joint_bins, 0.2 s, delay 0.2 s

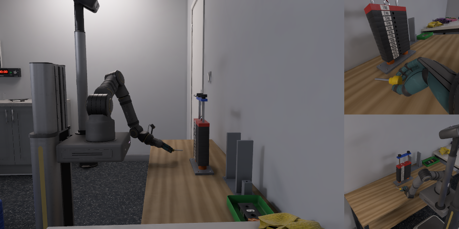R joints -85 57 -21 119 102 -46 56, 387 235 57, 76 30 -58, 37 -93 0, 19, tips 12 22 104, 20 54 105, 5 54 106. Torso joints 528. Base. Camera 332 -1203 438, 5 99 -13, 100 -5 0

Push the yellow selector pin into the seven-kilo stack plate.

129 125 127 131 131 126 128 12 128 128 128 128 128 128 128 128 128 128 128 128 128
